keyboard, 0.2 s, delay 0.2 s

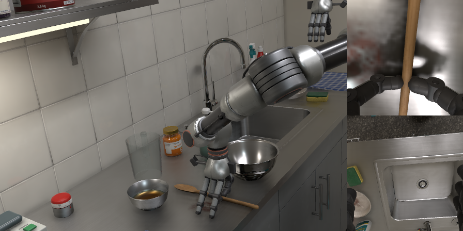R 557 316 1714, 0 100 0, -60 0 -80, 126, tips 0 -75 145, 23 74 147, 0 74 147, -23 74 147. L 71 681 1156, 0 100 0, 59 0 80, 5, tips 0 13 129, 23 -96 135, 0 -9 131, -23 -95 135. Base. Camera 685, -4 32 95, 99 11 0

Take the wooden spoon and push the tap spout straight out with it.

L> r4 x5
